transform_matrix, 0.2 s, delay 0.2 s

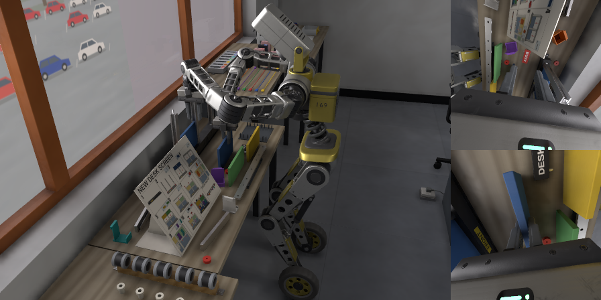R 379 38 100, 0 0 -100, -100 -2 0, 11. L 421 299 349, 0 0 -100, 100 -1 0, 34. Base. Camera -209 1697 1055, 29 -82 -50, -95 -31 -4
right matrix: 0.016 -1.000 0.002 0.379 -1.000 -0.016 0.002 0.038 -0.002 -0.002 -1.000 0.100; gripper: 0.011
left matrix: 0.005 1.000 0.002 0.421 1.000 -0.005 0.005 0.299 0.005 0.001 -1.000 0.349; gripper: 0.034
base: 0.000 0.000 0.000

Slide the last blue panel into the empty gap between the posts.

right matrix: 0.016 -1.000 0.002 0.379 -1.000 -0.016 0.002 0.038 -0.002 -0.002 -1.000 0.117; gripper: 0.000
left matrix: 0.005 1.000 0.001 0.421 1.000 -0.005 0.005 0.299 0.005 0.001 -1.000 0.348
